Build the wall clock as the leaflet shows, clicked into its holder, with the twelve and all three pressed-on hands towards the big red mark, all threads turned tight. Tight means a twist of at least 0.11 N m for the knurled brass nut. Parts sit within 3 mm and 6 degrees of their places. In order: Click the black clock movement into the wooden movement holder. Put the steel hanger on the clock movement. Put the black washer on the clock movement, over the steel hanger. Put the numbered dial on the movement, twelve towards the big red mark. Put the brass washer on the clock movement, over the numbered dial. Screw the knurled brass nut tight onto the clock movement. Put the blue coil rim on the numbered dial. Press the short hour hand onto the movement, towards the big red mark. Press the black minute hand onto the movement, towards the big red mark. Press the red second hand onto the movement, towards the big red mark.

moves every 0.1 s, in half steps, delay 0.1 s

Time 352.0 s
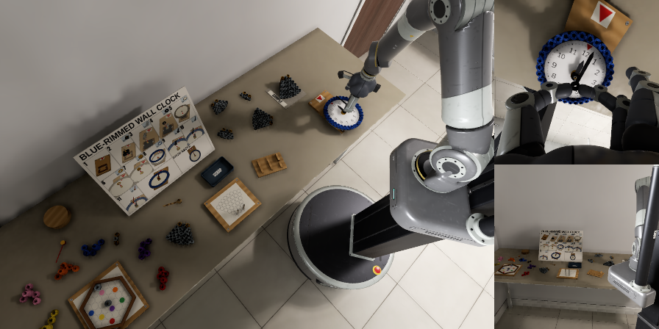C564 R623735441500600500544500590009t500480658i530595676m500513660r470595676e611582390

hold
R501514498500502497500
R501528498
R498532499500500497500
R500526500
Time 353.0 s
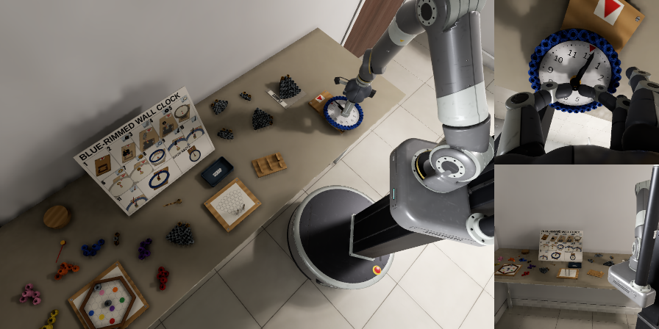C564 R623743441502600500545499589009t500481658i530595676m500513660r470595676e609587395

R500506500t500506497i500501499m500492496r500501499
R500512500t500509495i500504498m500487493r500504498
R500514500t500513493i500503499m500482490r500503499
R500518500i500501500m500481490r500501500
R500518500t500512494i500498501m500480489r500498501
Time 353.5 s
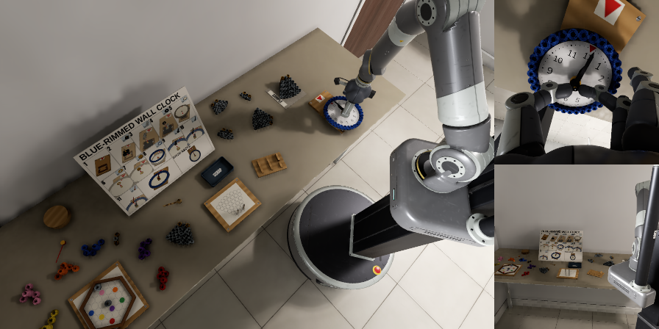C564 R623744441502600500545499589009t500481657i530598675m500513660r470598675e609588396

R500516500i500497501r500497501
R500504500
R498494499
R498494499
hold
hold
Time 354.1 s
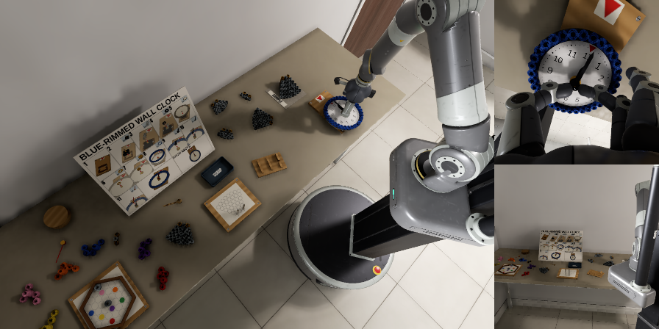C564 R623744441502600500545499589008t500481659i530595676m500513661r470595676e609587395

R500498500t500506496m500489494
Rt500500499m500499500
R500494500t500498500m500502500
R500486500t500497500m500503500
R501470498t500495500m500505500
R501458498t500492500i500514493m500511500r500514493
R500454500500500503500t500495499i500517491m500509499r500520489
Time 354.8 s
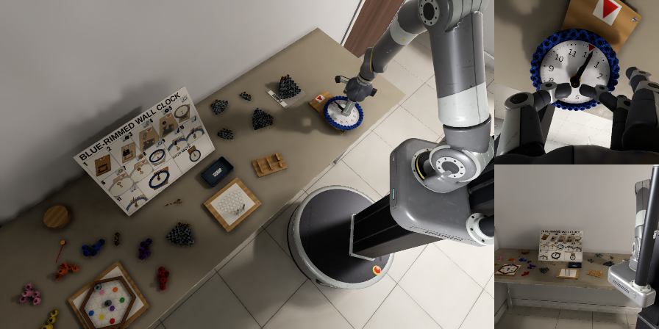C564 R623739441502600500545499589015t500478658i530596676m500516661r470595676e610584391

R498460499499500504500i500516490r500520488
R501476498i500516489r500516489
Ri500513490r500511491
R499500502i500509493
Ri500503497r500504497
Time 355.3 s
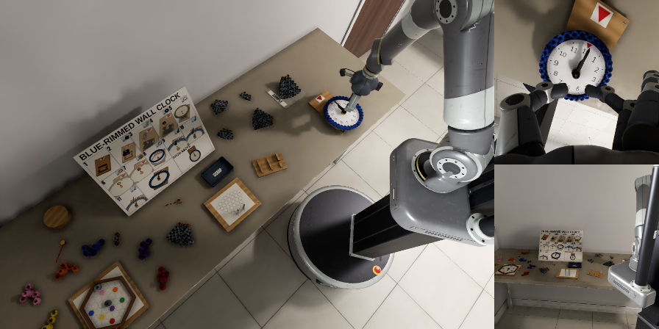C564 R623732440500600500545500589027t500473657i530622660m500524660r470622660e612580387

Ri500505496
Rr500501499
Ri500503497 B501500502
B503500509
B506500519
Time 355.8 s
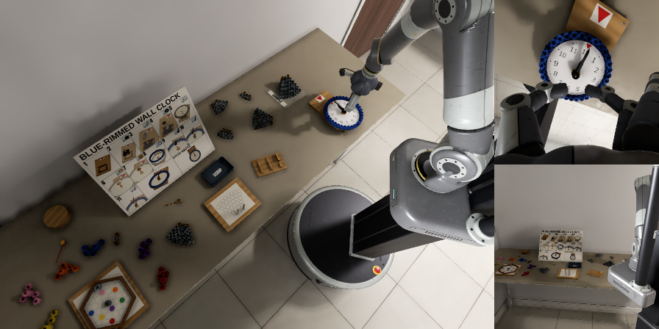C564 R622732441500600500544500590028t500473657i530625657m500524660r470624657e611580387

R498500499 B510500529
B514500538
R498500499 B517501547
B519501555
R497500497 B521501561
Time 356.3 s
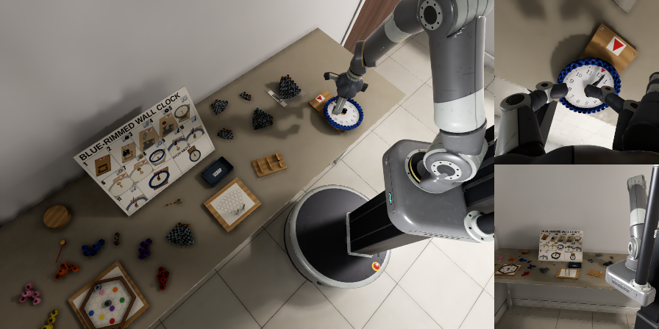C564 R601732435500600500531500595028t500473657i530624657m500524660r470624657e596580379

B523501566
B525502572
B526502576
B527502577
B528502578
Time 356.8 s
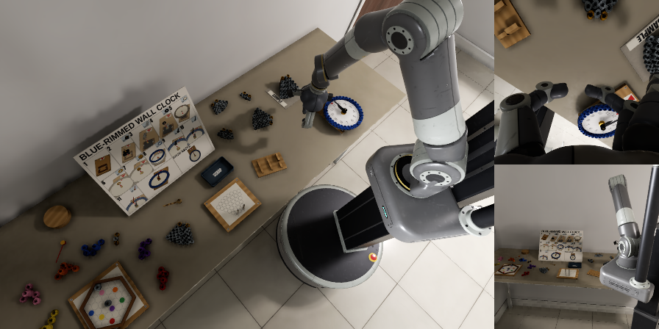C564 R563732415500600500505500600028t500473657i530624657m500524660r470624657e573580359

B528502579
B527502577
B526502574
B525502571
B523502566
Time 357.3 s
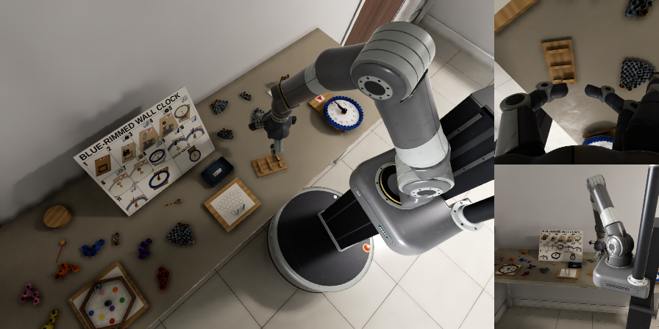C564 R530732382500600500475500597028t500473657i530624657m500524660r470624657e555580332

B521502560
B519501552
B516501544
R500500502 B513501537
B510501529
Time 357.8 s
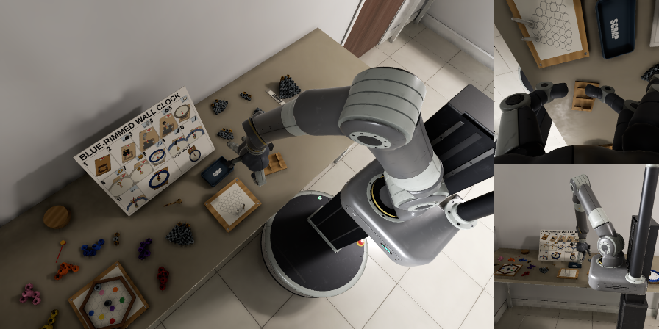C564 R513732354500600500456500590028t500473657i530624657m500524660r470624657e548580312

B507501519
B503501509
R502500504 B503501502
B509501500
B518501499
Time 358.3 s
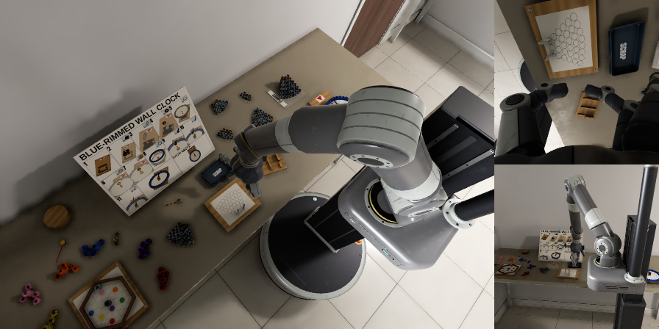C564 R509732348500600500451500587028t500473657i530624657m500524660r470624657e546580307

B527500496
B535500493
B542500493
R498500498 B548500493
B554500493
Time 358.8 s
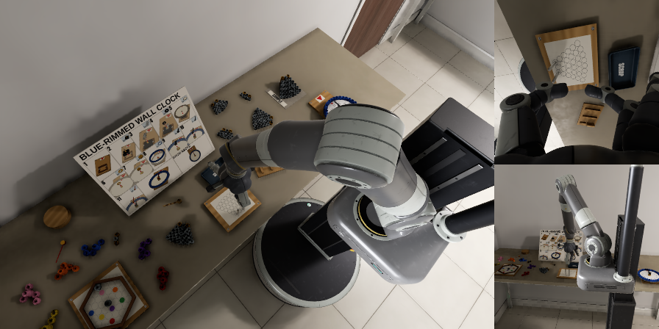C564 R496732336500600500452500588028t500473657i530624657m500524660r470624657e531580294

B559500493
B563499492
B566499492
B568499494
B569499494
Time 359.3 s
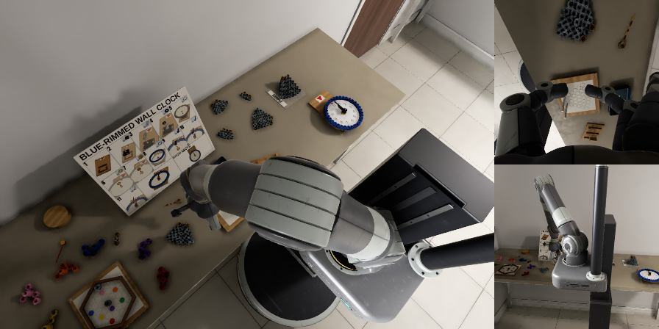C564 R471732315500600500454500589028t500473657i530624657m500524660r470624657e504580272

B569499494
B568499495
B565499495
B561499496
B556499497
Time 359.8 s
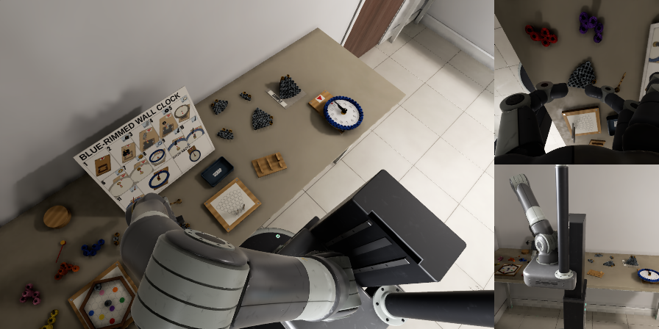C564 R443732293500600500456500590028t500473657i530624657m500524660r470624657e476580250

B551500498
B545500498
B538500497
B530500497
B522500499
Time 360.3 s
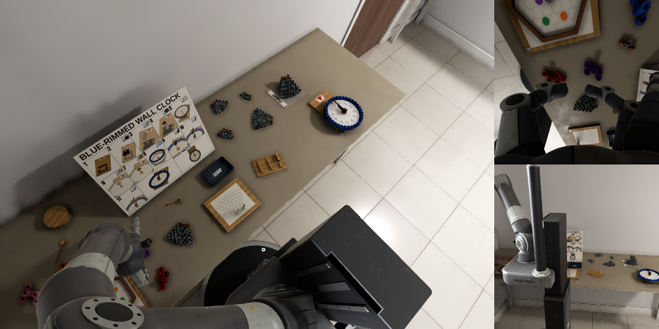C564 R423732279500600500457500590028t500473657i530624657m500524660r470624657e458580236

B514500499
hold
hold
hold
hold
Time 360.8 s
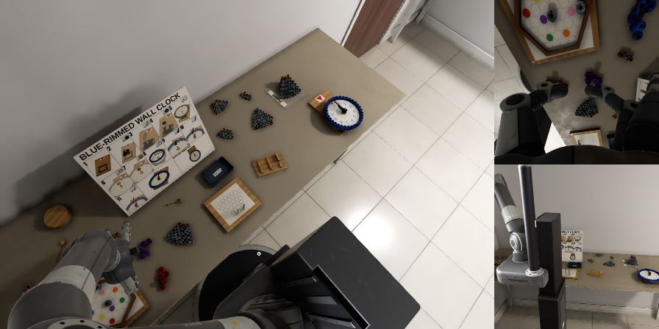C564 R420732276500600500457500590028t500473657i530624657m500524660r470624657e455580234

hold
hold
hold
R480504506500492500500t500501500m500498499
R456508512500480500500t500505499i500496503m500492497r500496503
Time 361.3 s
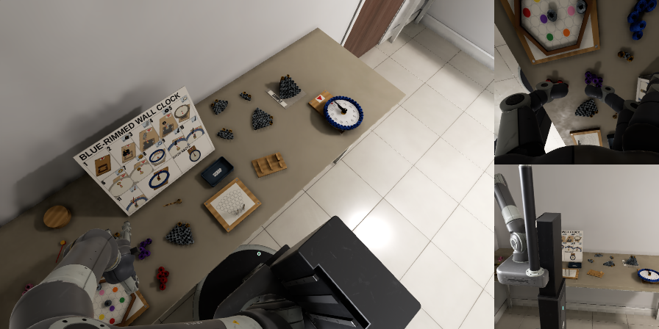C564 R419732276500600500456500590028t500473657i530624657m500524660r470624657e454581235

R432512520500464500500t500501500i500500501m500498499r500501500
R412514528500452500500t500505498i500497503m500493497r500497503
R400516530500440500500t500501501i500503498m500501502r500502498
R392518532500432500500t500502499i500499501m500496499r500499501
R390520534500428502500t500500501i500502498m500503502r500502498
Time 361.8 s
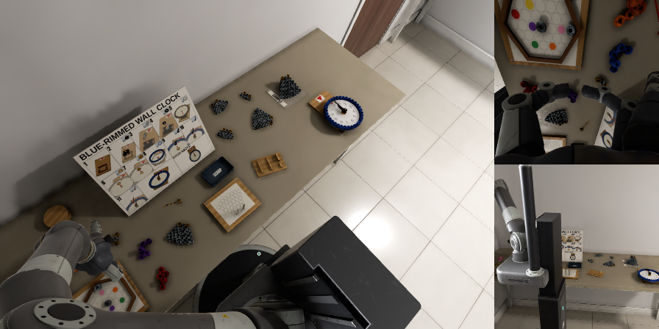C564 R397736283501600500422501562018t500477657i530624658m500519659r470623659e443592242

R390520534500426502500
R390518534500426502500
R392518532500430504500
R398518530500438504500
R408516528500448502500
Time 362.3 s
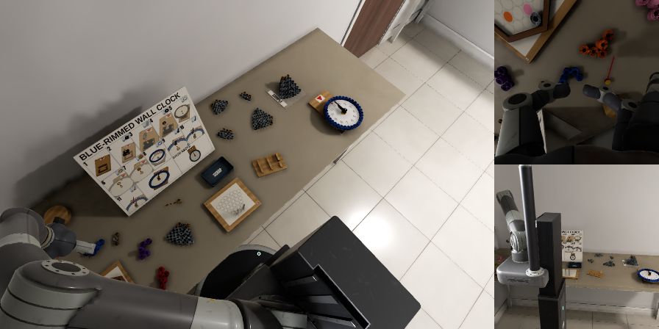C564 R367741292501600500400501499020t500477658i530625657m500521660r470624657e432612255

R430516520500462502500
R456516512500478504500
R480508506502490504500
hold
hold
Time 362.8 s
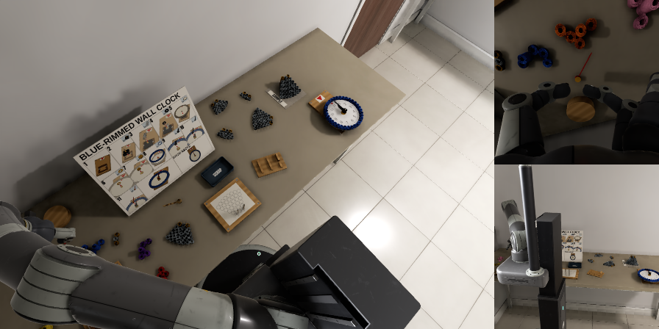C564 R353745296500600500404500473020t500477658i530625657m500521660r470624657e429622259

hold
R496518506
R490536512500502500500
R492546510
R496546504498502500500
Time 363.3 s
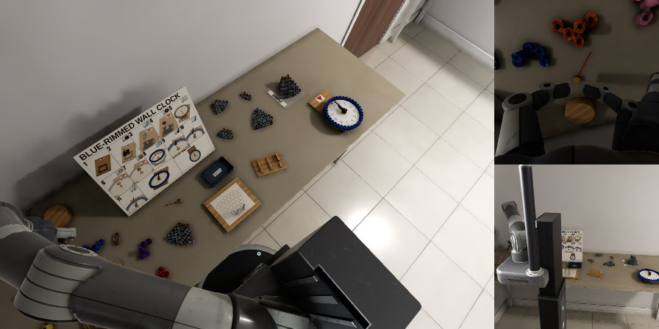C564 R352750297500600500403500474020t500477658i530625657m500521660r470624657e427629261

R500536500
R500524502
R500512502
R500504500
hold
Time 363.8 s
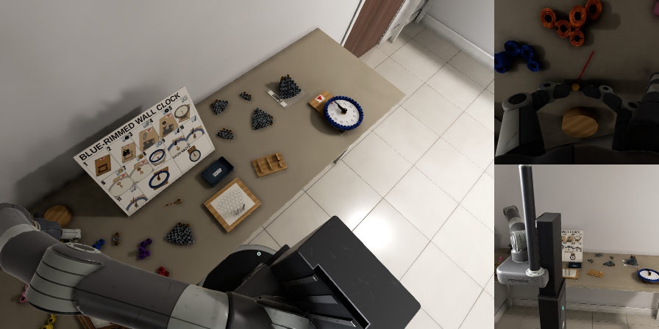C564 R352757298500600499403500475020t500477658i530625657m500521660r470624657e426633262

hold
R500500500t500505500m500496500
R500502500
Rt500505500m500495500
Rt500504500m500495500
Rm500496500
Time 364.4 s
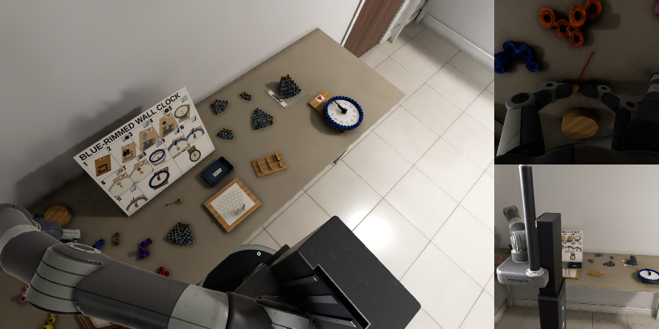C564 R352758298500600499403500475010t500482658i530625657m500516660r470624657e426634262

Rt500503500m500495500
Rt500503500m500495500
Rt500500499i500499501m500499499
Rt500502498i500495504m500496497r500496504
Ri500493506m500495496r500493506
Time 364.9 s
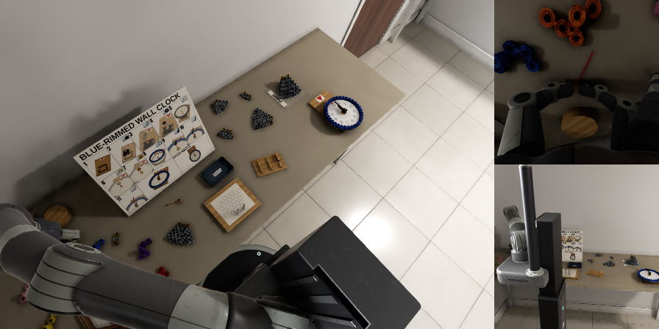C564 R352758298500600499403500475007t500483658i530624658m500513660r470624657e426634262

Ri500493506m500495497r500493506
Rt500504498i500492506m500494497r500492506
Ri500492506r500492506
R500490500i500492506r500492506
R500474500i500492505r500492505
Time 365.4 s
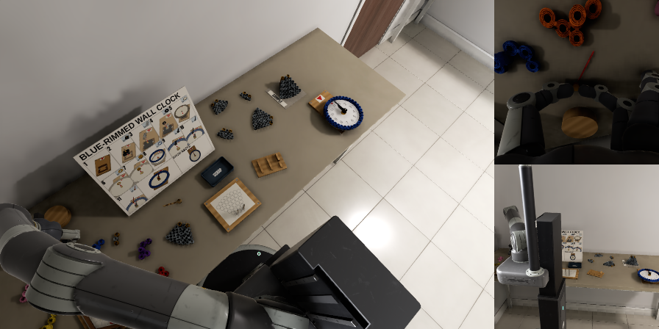C564 R352757298500600499403500475007t500483658i530612667m500513660r470612667e426633262

R500450500i500492505r500492505
R504432496500502500500i500492505r500492505
R512412484500510500500i500492505r500492505
R526402466500520500500
R542414440500530498500
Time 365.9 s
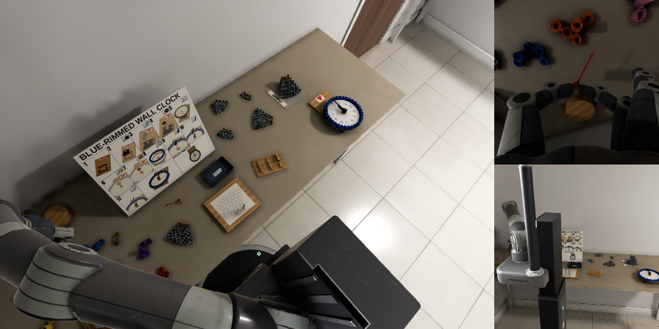C564 R353740296499600500402499480007t500483658i530601674m500513660r470601674e431616257

R558440420500538498500
R566468408500542498500
R572486404500544498500e534436420
R572496400500544498500
R570500400500544498500
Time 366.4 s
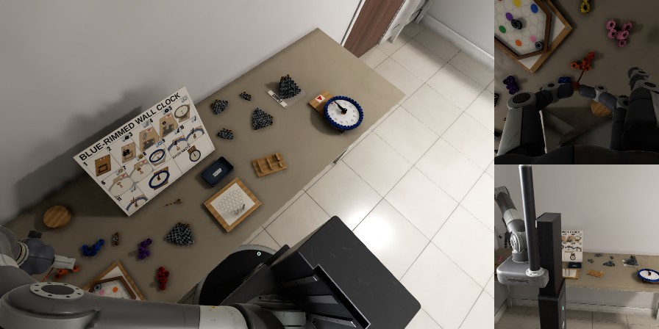C564 R370728272499600500402499518007t500483658i530599675m500513660r470599675e441594237

R568500408500538498500
R562500418500532498500
R546504438500522498500
R530508458498514498500
R514506480
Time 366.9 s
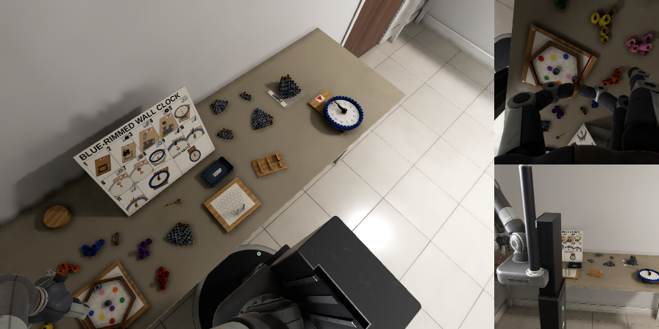C564 R386729251499600501411499546007t500483658i530599675m500513660r470599675e449587224

hold
hold
hold
B498500498
B493500493
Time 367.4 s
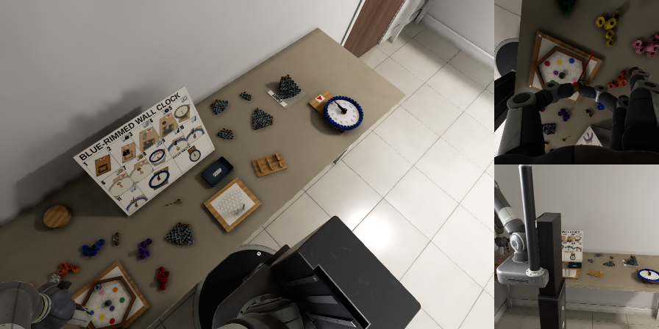C564 R387729249500600500412500548007t500483658i530599675m500513660r470599675e449587224

B486500487
B479500480
B472501473
R502500502500502500500 B465501466
R502498504 B459501462
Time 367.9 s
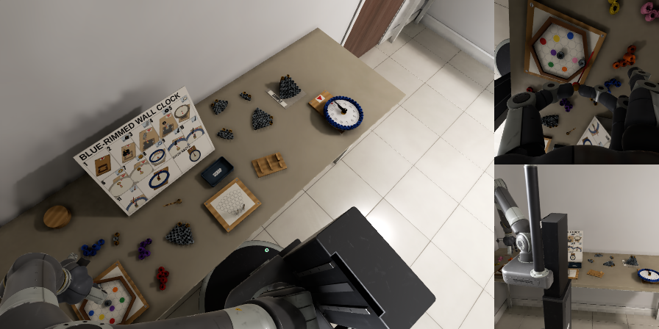C564 R398729270500600500417500556007t500483658i530599675m500513660r470599675e458587238

B453502457
B448502450
B443503447
B439503443
R502500501 B436504440
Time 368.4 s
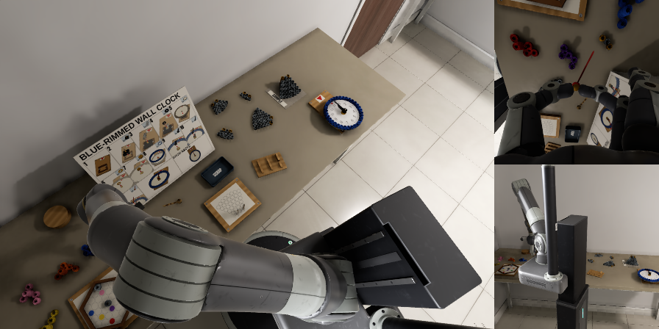C564 R431729311500600500429500571007t500483658i530599675m500513660r470599675e483587269

B433504437
B431504436
B430504436
B430505434
B430505434
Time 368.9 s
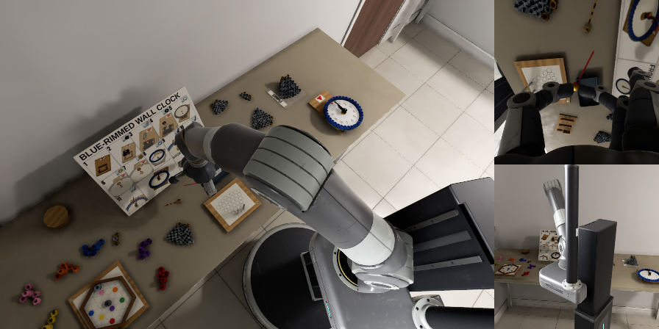C564 R483729354500600500449500586007t500483658i530599675m500513660r470599675e522587300

Ri500501499m500495498 B431504437
B433504439
B435504439
Ri500498501 B439504443
B443503447
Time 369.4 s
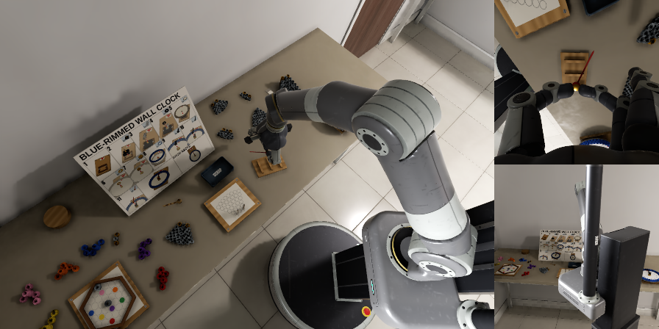C564 R542729381500600500472500596007t500483658i530599675m500513660r470599675e567587319

B447503452
B452503456
B458502462
B465502469
R494500498 B471502474
